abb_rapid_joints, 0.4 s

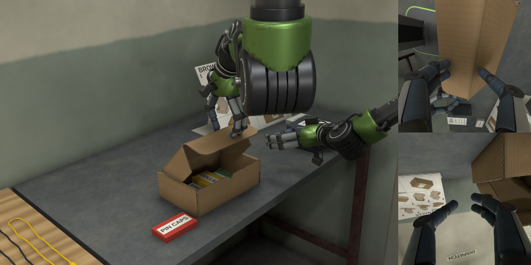R joints -35 -21 71 -103 -56 32, 417 -138 114, 91 33 -26, -34 94 3, 24, tips 0 -21 145, 12 20 146, -12 19 146. L joints -35 -5 102 -26 -68 -136, 427 27 186, -4 0 -100, 99 9 -4, 52, tips 0 35 146, 12 -34 147, -12 -34 147. Torso joints 827. Base. Camera -328 653 575, 75 -54 -38, -60 -80 -5
T_ROB_R: MoveAbsJ [-34.7,-21.2,70.6,-103.4,-56.0,32.2], vmax, fine, tool0;
T_ROB_R: g_MoveTo 23.6;
T_ROB_R: Set_thumb [0.0,-21.0,145.3];
T_ROB_R: Set_index [11.5,20.1,146.4];
T_ROB_R: Set_middle [-11.5,19.4,146.2];
T_ROB_L: MoveAbsJ [-35.0,-5.3,101.6,-25.5,-67.7,-135.9], vmax, fine, tool0;
T_ROB_L: g_MoveTo 51.6;
T_ROB_L: Set_thumb [0.0,34.8,145.6];
T_ROB_L: Set_index [11.5,-33.9,146.8];
T_ROB_L: Set_middle [-11.5,-33.9,146.8];
Set_torso [826.8];
Set_base [0.0,0.0,0.0];

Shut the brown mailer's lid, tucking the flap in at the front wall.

T_ROB_R: MoveAbsJ [-18.4,-8.2,75.3,-59.2,-40.9,-25.9], vmax, fine, tool0;
T_ROB_R: g_MoveTo 23.5;
T_ROB_R: Set_thumb [0.0,-20.5,144.9];
T_ROB_R: Set_index [11.5,19.9,146.3];
T_ROB_R: Set_middle [-11.5,19.5,146.2];
T_ROB_L: MoveAbsJ [-35.0,-5.3,101.6,-25.6,-67.7,-135.9], vmax, fine, tool0;
T_ROB_L: Set_thumb [0.0,34.5,145.7];
T_ROB_L: Set_index [11.5,-33.2,146.5];
T_ROB_L: Set_middle [-11.5,-33.2,147.1];
